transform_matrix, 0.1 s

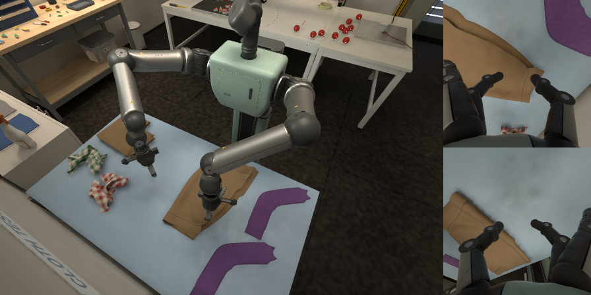R 551 -233 968, 0 -1 -100, -53 -85 1, 48, tips 0 -33 145, 23 103 129, 0 32 147, -23 103 129. L 578 114 960, 0 0 -100, 98 20 0, 48, tips 0 33 145, 23 -101 131, 0 -32 146, -23 -103 129. Base. Camera 847 301 1824, -53 -29 -80, -48 88 0
right matrix: 0.845 -0.534 -0.001 0.551 -0.534 -0.845 -0.008 -0.233 0.004 0.007 -1.000 0.968; gripper: 0.048; thumb: 0.000 -0.033 0.145; index: 0.023 0.103 0.129; middle: 0.000 0.032 0.147; ring: -0.023 0.103 0.129
left matrix: -0.196 0.981 -0.002 0.578 0.981 0.196 -0.003 0.114 -0.003 -0.003 -1.000 0.960; gripper: 0.048; thumb: 0.000 0.033 0.145; index: 0.023 -0.101 0.131; middle: 0.000 -0.032 0.146; ring: -0.023 -0.103 0.129
base: 0.000 0.000 0.000

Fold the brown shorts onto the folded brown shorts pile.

right matrix: 0.869 -0.494 -0.002 0.562 -0.494 -0.869 -0.005 -0.223 0.001 0.006 -1.000 0.968; gripper: 0.047; thumb: 0.000 -0.034 0.145; middle: 0.000 0.032 0.146; ring: -0.023 0.103 0.128
left matrix: -0.031 1.000 0.000 0.586 1.000 0.031 0.002 0.110 0.002 0.000 -1.000 0.963; gripper: 0.047; index: 0.023 -0.103 0.128
